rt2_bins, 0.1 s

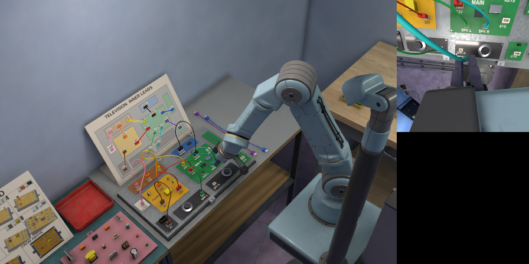R 452 169 151, 41 12 -90, 27 -96 -1, 10. Base. Camera -267 877 1343, 53 -46 -71, -71 -70 -7

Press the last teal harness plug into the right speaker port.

0 127 131 124 129 123 122 254 128 128 128
